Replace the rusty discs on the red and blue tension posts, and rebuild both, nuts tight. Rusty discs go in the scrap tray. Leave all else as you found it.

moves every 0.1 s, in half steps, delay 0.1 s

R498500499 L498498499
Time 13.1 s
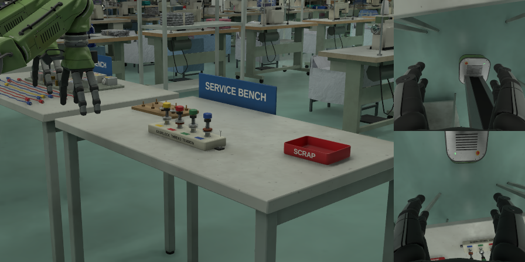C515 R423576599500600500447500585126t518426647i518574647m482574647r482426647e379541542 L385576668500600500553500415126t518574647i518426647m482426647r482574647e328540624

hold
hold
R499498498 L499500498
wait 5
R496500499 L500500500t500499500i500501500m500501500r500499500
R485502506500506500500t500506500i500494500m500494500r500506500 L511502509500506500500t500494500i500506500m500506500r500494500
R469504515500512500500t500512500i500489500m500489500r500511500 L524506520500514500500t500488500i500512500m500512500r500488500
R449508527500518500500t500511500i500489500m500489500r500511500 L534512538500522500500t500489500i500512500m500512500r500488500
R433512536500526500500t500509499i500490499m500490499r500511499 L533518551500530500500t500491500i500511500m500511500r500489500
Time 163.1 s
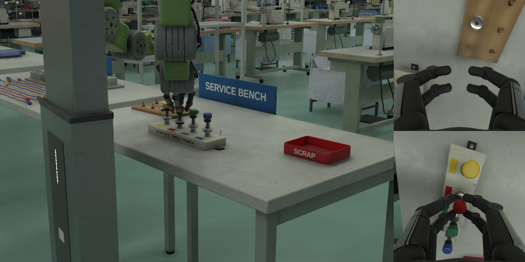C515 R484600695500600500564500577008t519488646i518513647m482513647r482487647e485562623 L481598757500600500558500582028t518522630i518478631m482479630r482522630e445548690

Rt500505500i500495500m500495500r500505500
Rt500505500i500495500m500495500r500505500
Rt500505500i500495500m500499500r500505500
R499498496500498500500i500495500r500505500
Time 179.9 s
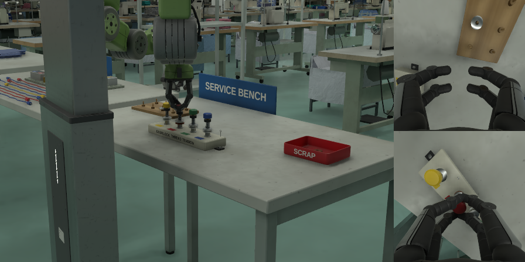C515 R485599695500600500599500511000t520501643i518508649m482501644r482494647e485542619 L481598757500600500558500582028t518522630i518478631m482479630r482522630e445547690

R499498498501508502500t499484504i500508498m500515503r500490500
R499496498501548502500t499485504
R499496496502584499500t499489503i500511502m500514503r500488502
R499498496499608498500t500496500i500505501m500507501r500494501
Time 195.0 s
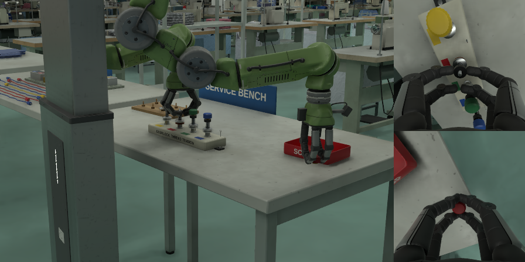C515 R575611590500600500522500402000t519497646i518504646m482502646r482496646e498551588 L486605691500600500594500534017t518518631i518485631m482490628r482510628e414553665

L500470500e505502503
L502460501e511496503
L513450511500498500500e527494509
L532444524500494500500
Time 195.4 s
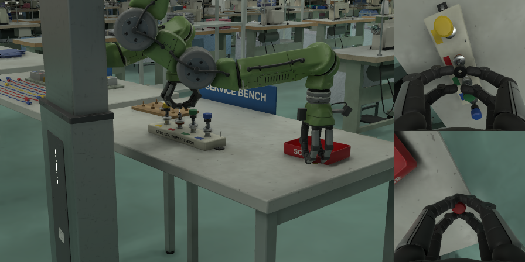C515 R575611590500600500522500402000t519497646i518504646m482502646r482496646e498551588 L487597692500600500594500534017t518518631i518485631m482490628r482510628e417553666

R500500500 L556462544500488500500
L578486561500484500500
L588502568500482500500
L587510571500482500500
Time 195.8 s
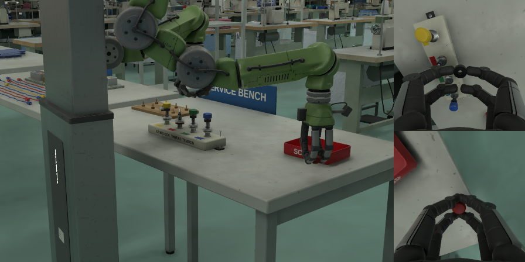C515 R575611590500600500522500402000t519497646i518504646m482502646r482496646e498551588 L499593702500600500591500542017t518518631i518485631m482490628r482510628e429551670

L574518579500480500500
L553522585502478499500
L516524593503478497500
L478526598503478497500
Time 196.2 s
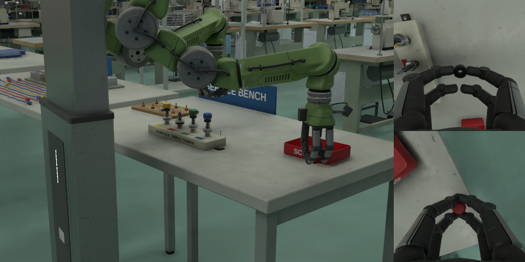C515 R575611590500600500522500402000t519497646i518504646m482502646r482496646e498551588 L513597721499600499583501556017t518518631i518485631m482490628r482510628e450552682

L450526595501478498500
L438524590502478499500
L432524588502480499500
L429522585502482499500
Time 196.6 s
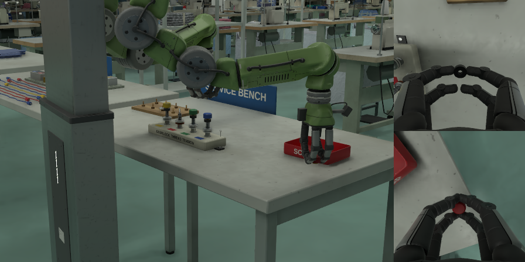C515 R575611590500600500522500402000t519497646i518504646m482502646r482496646e498551588 L504602738500600499574501567017t518518631i518485631m482490628r482510628e450554686

L428522583502482499500
L428522583502482501500
L425522582502482501500
L430522576502484499500
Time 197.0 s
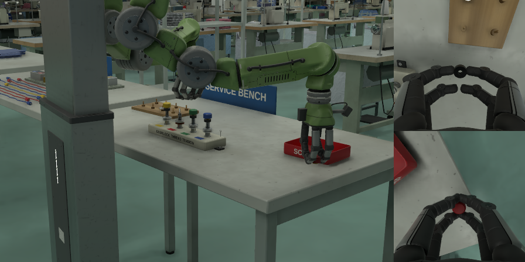C515 R575611590500600500522500402000t519497646i518504646m482502646r482496646e498551588 L488607758500600499563501577017t518518631i518485631m482490628r482510628e448556693

L444532560502488499500
L462542540502492501500
L480542518
L493532504502498501500
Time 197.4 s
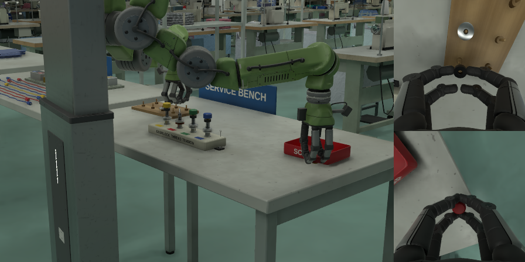C515 R575611591500600500522500402000t519497646i518504646m482502646r482496646e498551588 L480614768500600499558501581017t518518631i518485631m482490628r482510628e448558698

L498516499
hold
hold
hold
L499502496
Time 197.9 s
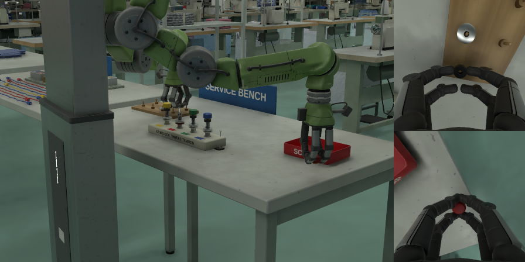C515 R575611590500600500522500402000t519497646i518504646m482502646r482496646e498551588 L480617768500600500558500582017t518518631i518485631m482490628r482510628e447559698

L498504492
L496506495
L497508497
L498510499
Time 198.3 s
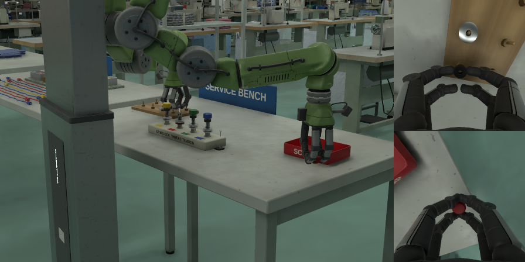C515 R575611590500600500522500402000t519497646i518504646m482502646r482496646e498551588 L479618767500600500558500582017t518518631i518485631m482490628r482510628e447560697

L499512498t500498499i500504498
L499514498t500499500i500501500
L499514498t500501500i500499500m500499500r500501500
L498510499t500501500m500498500r500502500
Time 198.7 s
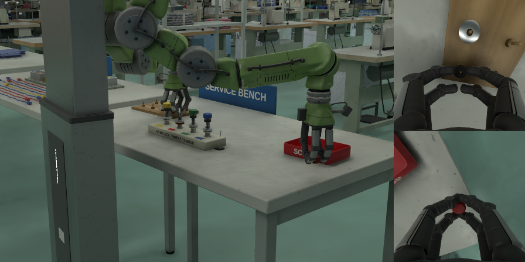C515 R575611591500600500522500402000t519497646i518504646m482502646r482496646e498551588 L479621767500600500558500581018t518518631i518484631m482490628r482510628e447561697

Lt500502500i500498500m500497500r500503500
Lt500503500i500497500m500497500r500503500
Lt500506500i500494500m500492501r500508501
Lt500503499i500496499m500492501r500508501
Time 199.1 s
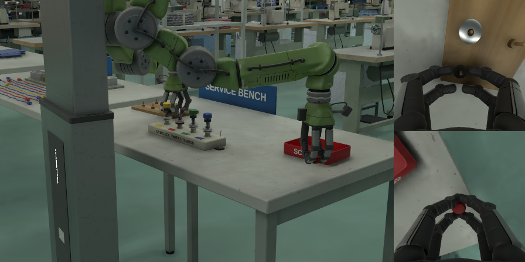C515 R575611590500600500522500402000t519497646i518504646m482502646r482496646e498551588 L479622767500600500558500582023t518521631i518481631m482487628r482513628e447561697

Lt500501500m500493502r500507502
Lt500499500m500496501r500504501
L499494498t500499500
L499476498t500499500r500502500
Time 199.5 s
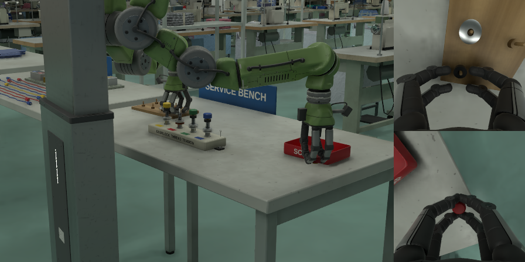C515 R575611591500600500522500402000t519497646i518504646m482502646r482496646e498551588 L479622767500600500558500582029t518523631i518478630m482479630r482521630e447561697

L501454498t500495500i500503500m500502500r500498500
L510442483500504500500t500497499i500502499
L523440464500508500500t500497499i500504499m500504499r500496499
L541450440500512500500t500501500i500501500m500500501r500500501
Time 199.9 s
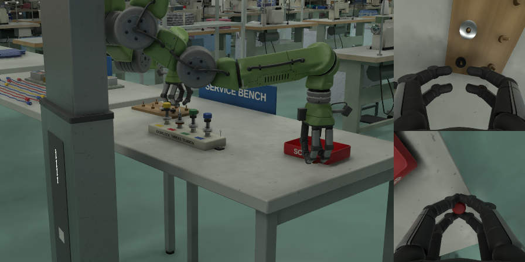C515 R575611591500600500522500402000t519497646i518504646m482502646r482496646e498551588 L482611763500600501560500580023t518519630i518480630m482481630r482519630e447558695

L555464422498516501500t500499500i500503499m500503499r500497499e502498464
L561474414498518499500t500499501i500501501m500500501r500499501
L563476414498518499500t500499500i500502500m500502500r500498500
L563478414498518501500t500498499i500504499m500504499r500496499
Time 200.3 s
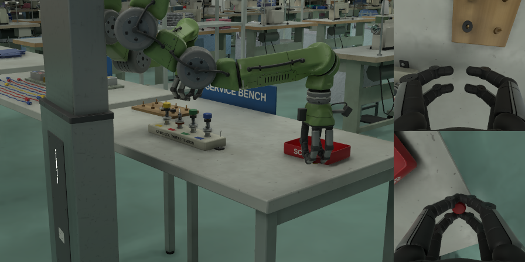C515 R575611590500600500522500402000t519497646i518504646m482502646r482496646e498551588 L494604747500600501569499572020t518518631i518482630m482482630r482517630e447557687

L563480414498518501500t500499500i500500501m500500501r500501500
L561480414498518499500m500499501
L560478412499520498500t500501501m500498501r500502501
L550476407499520498500
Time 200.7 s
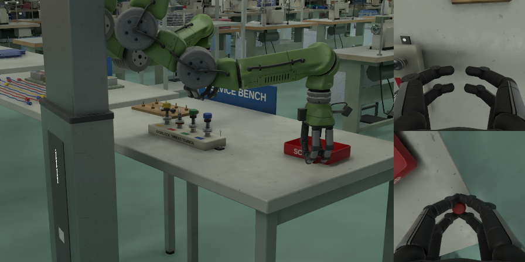C515 R575611590500600500522500402000t519497646i518504646m482502646r482496646e498551588 L505600731500600501577500564018t518517630i518483631m482483631r482518630e447555683

L535474403498522499500i500499500
L500474404498522499500
L464476410498522501500
L433480419498520501500
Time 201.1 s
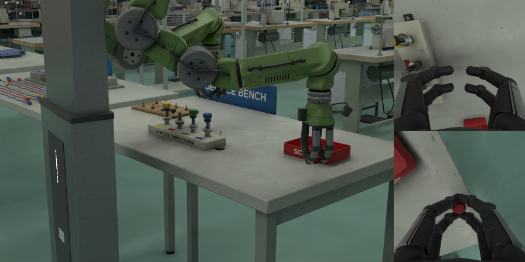C515 R575611590500600500522500402000t519497646i518504646m482502646r482496646e498551588 L509595712500600501586499551020t518518631i518482631m482482631r482518631e444553678

L417486426498520501500
L411494430498520501500
L415504437498518501500
L437530454496512501500
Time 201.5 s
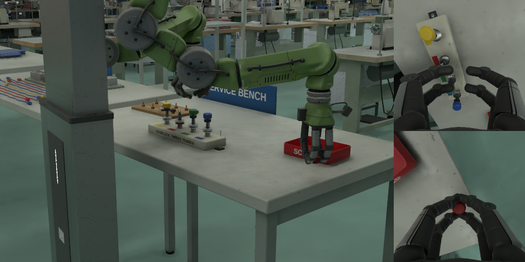C515 R575611590500600500522500402000t519497646i518504646m482502646r482496646e498551588 L493592696501600501592499538020t518518631i518482631m482482631r482518631e426551669

L463554471499508502500
L484566488499504502500
L495564495t500497500i500503500m500503500r500497500
L498552501t500494500i500505500m500505500r500495500
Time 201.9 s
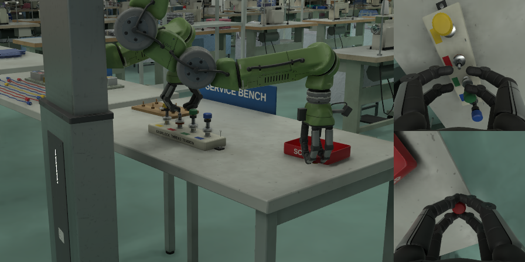C515 R575611590500600500522500402000t519497646i518504646m482502646r482496646e498551588 L486603691500600500594500533020t518518631i518482631m482482631r482518631e415554666

L498536501i500505500m500505500r500495500
L498518499t500496500i500504500m500504500r500496500
L498506499t500500498i500503498m500503498r500497498
Lt500499498i500504497m500504497r500497497
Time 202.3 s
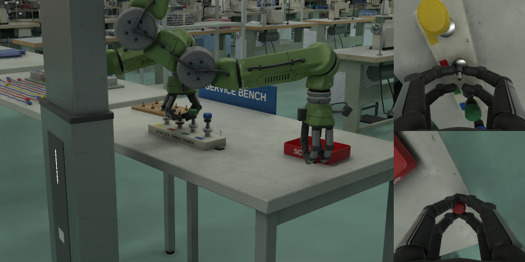C515 R575611590500600500522500402000t519497646i518504646m482502646r482496646e498551588 L486610691500600500594500533010t518513631i518487631m482488631r482512630e414557666

L498500501m500503498r500498498
Lt500498499i500504499m500503499r500497499
hold
hold
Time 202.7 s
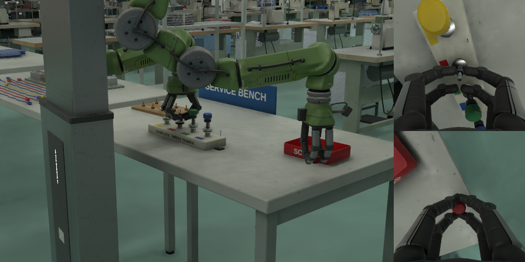C515 R575611590500600500522500402000t519497646i518504646m482502646r482496646e498551588 L486610691500600500594500534009t518513630i518488630m482491628r482510628e414557666

L498496501t500497499m500501500
L498490501
L499476498
L499460498
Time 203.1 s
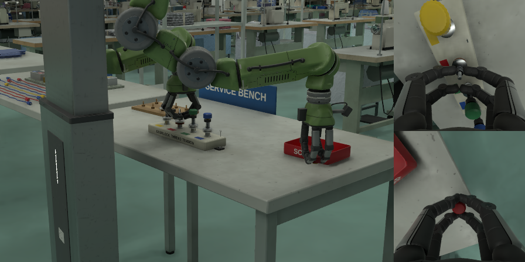C515 R575611590500600500522500402000t519497646i518504646m482502646r482496646e498551588 L486608691500600500594500533009t518513630i518488630m482492628r482508628e414556666

Re500498500 L498444499e509500504
L501436504
L519442517500496500500
L541454534500490500500
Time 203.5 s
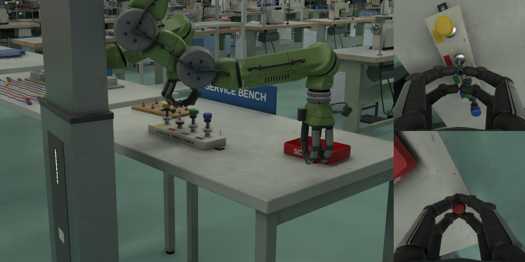C515 R575611590500600500522500402000t519497646i518504646m482502646r482496646e498551588 L487597692501600500594499534009t518513630i518488630m482492628r482508628e416555666

L564476550500486500500
L578494563500484500500
L584508570500482500500
Rm500492496 L581514573500482500500
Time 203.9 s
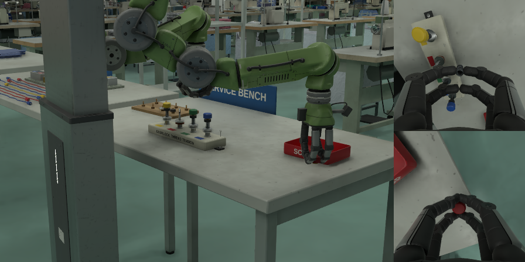C515 R575611590500600500522500402000t519497646i518504646m482502646r482496646e498551588 L503594704500600500589500545009t518513630i518488630m482492628r482508628e436553673

L557518584502482499500t500497499i500505498r500499500e572500542
Re500496500 L529520596501480498500e553506539
L502524603501478498500
L486524604503480497500
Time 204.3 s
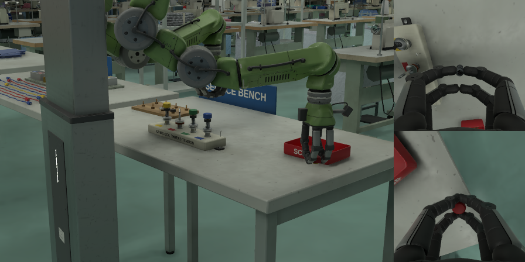C515 R575611590500600500522500402000t519497646i518504646m482502646r482496646e498551588 L511597721499600499583501555008t518513630i518488630m482492628r482508628e447553680

L474522605504480499500
L467522603502482499500
L464520602502482499500
L460520601502482499500
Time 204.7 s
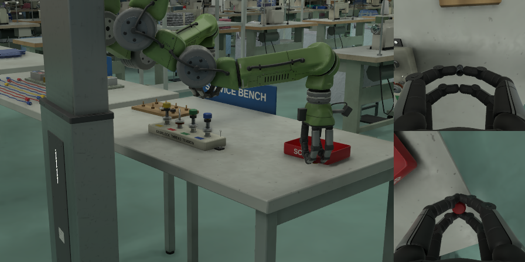C515 R575611590500600500522500402000t519497646i518504646m482502646r482496646e498550588 L506602745500600499574501567008t518513630i518488631m482492628r482508628e453555691

L458520599504482499500
L458522599504482499500
L459520597502482499500
L462520592502484499500
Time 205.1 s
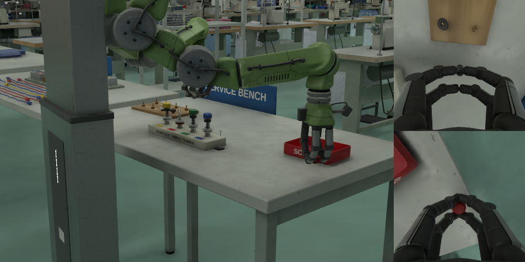C515 R575611590500600500522500402000t519497646i518504646m482502646r482496646e498550588 L498607766500600499564501576008t518513630i518488631m482492628r482508628e455555703

L466524578502486499500
L473528560502490501500
L485526534504494501500
L494524514
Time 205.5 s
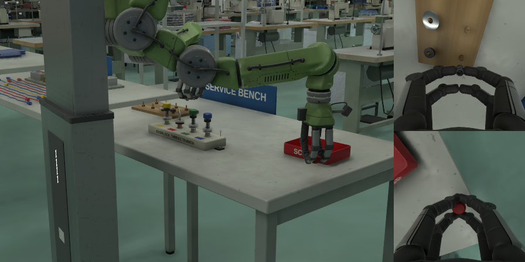C515 R575611591500600500522500402000t519497646i518504646m482502646r482496646e498550588 L493611778500600499559501581008t518513630i518488631m482492628r482508628e456554710

L497514503
L498504499
hold
hold
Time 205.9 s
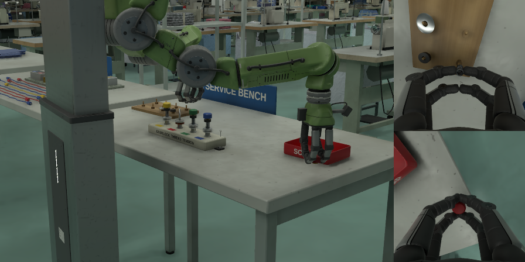C515 R575611590500600500522500402000t519497646i518504646m482502646r482496646e498550588 L492614779500600500558500581008t518513630i518488631m482492628r482508628e456555711

L498502499
L498504499
L498506499
L498506499
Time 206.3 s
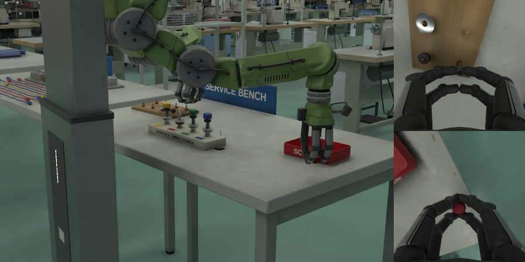C515 R575611591500600500522500402000t519497646i518504646m482502646r482496646e498550588 L492615779500600500558500581008t518513630i518488631m482492628r482508628e456555711

L498508499
L499510498t500498499i500503498
L499514498t500499500i500501500
L499516498t500501500i500499500m500499500r500501500
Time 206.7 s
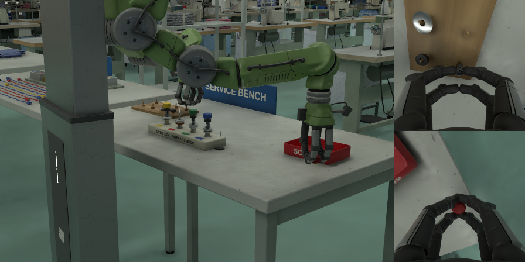C515 R575611591500600500522500402000t519497646i518504646m482502646r482496646e498550588 L492617779500600500558500581009t518513630i518488631m482492628r482508628e456556711

Lt500502500i500499500m500498500r500502500
Lt500502500i500498500m500497500r500503500
L498498499t500503500i500498500m500497500r500503500
Lt500504500i500495500m500493501r500506501
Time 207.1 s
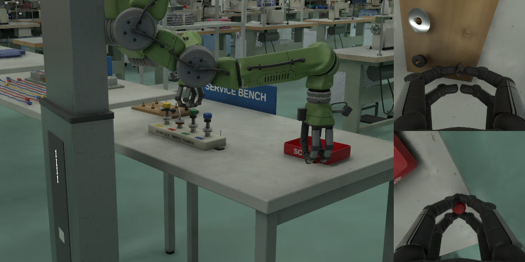C515 R575611591500600500522500402000t519497646i518504646m482502646r482496646e498550588 L492619779500600500558500581013t518515631i518486631m482490628r482510628e456556711

Lt500503500r500507502
Lm500494502
Li500499500
Re500490500 L499492498r500502501e501484502
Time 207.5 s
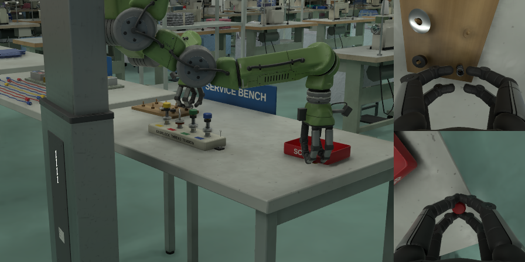C515 R575611591500600500522500402000t519497646i518504646m482502646r482496646e498550588 L492619779500600500558500581020t518518631i518482631m482483630r482517630e456556711

L499480498e501482502
L504462486500502500500t500504500i500496500m500495500r500505501
L513450465500504500500t500507500i500493500m500492500r500508500
L524446439500510500500t500506500
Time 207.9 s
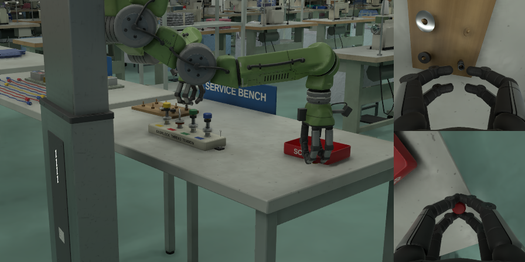C515 R575611591500600500522500402000t519497646i518504646m482502646r482496646e498549588 L493612776500600501559499580027t518522631i518479631m482479631r482521631e456553709

L536458413498514501500
L542468399498518501500
L545474394498518501500
L547478393498518499500
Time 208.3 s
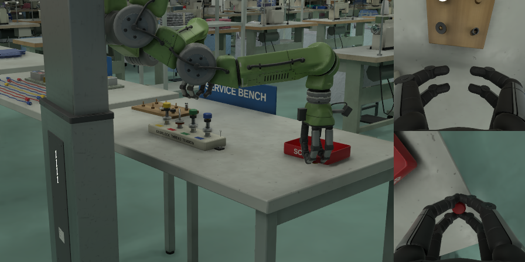C515 R575611590500600500522500402000t519497646i518504646m482502646r482496646e498549588 L501605757500600501568499573034t518525631i518475631m482475631r482525631e454554697

L546480391498520499500
L544478392498520501500
L544478392498518501500
L538478392498518501500
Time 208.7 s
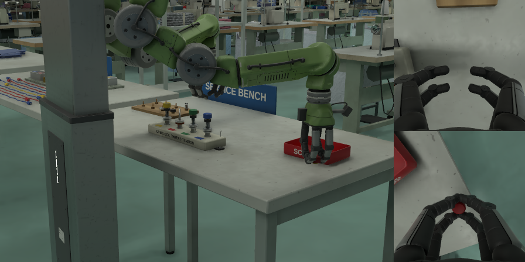C515 R575611590500600500522500402000t519497646i518504646m482502646r482496647e498549588 L510601738500600501576499564034t518525631i518475631m482475631r482525631e453553689

L526478388498520501500
L502476391498522499500
L468474397498522499500
L438478405498522501500
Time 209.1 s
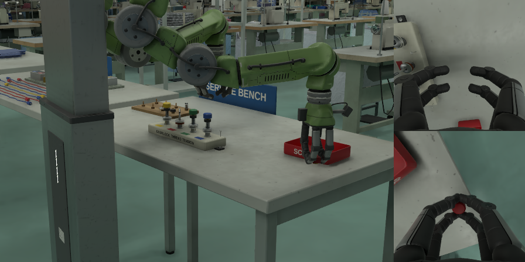C515 R575611590500600500522500402000t519497646i518504646m482502646r482496647e498549588 L513596716501600501585499553034t518525631i518475631m482475631r482525631e448552680

L416482418498520501500
L408488424496518501500e404494457
L404496427496518501500
L418516438499516502500
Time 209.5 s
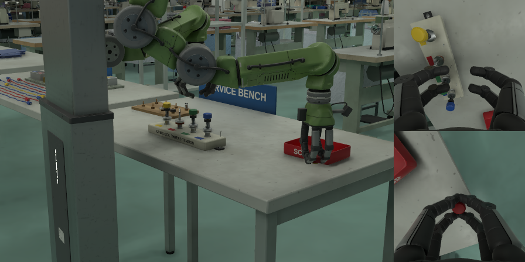C515 R575611590500600500522500402000t519497646i518504646m482502646r482496647e498550588 L494592697501600501592499539034t518525631i518475631m482475631r482525630e424550669

L444542458499512502500
L471558477
L487558491
L496554499
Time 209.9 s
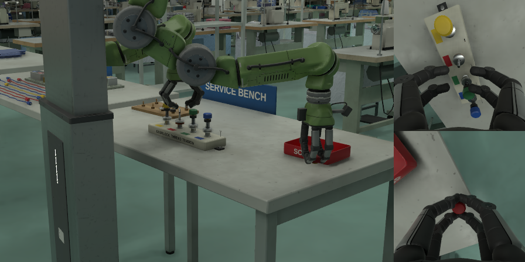C515 R575611590500600500522500402000t519497646i518504646m482502645r482496647e498549588 L486602691500600500594500534034t518525631i518475631m482475631r482525630e415553666

L498552501
L498542501
L498532499
L498520499t500493500i500506500m500506500r500495500
